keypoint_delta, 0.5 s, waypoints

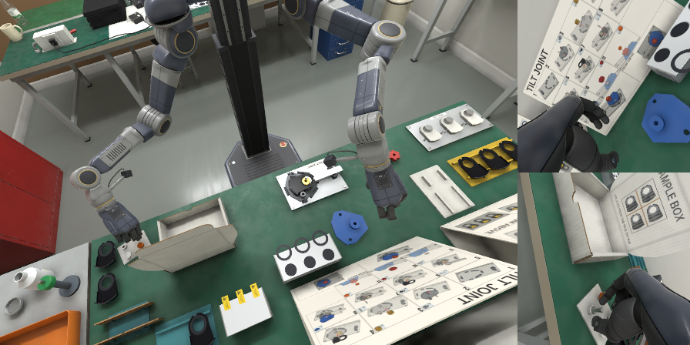R -505 743 230, -19 94 -29, 83 0 -55, 10, tips 15 29 125, 15 64 126, 7 44 74, -10 40 66, -21 40 59. L 267 648 266, 31 95 4, -15 0 99, 44, tips 15 -17 124, 24 -77 125, 6 -77 125, -10 -40 66, -22 -39 60. Base. Camera 778, -10 85 51, 99 11 0

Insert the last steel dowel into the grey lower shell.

R499500501510500492494500503t500510500i501488500m500500500r500500500l500500500 L500500500500500495499500504t500500500i500500500m500500500r500500498l500500500 B500500500
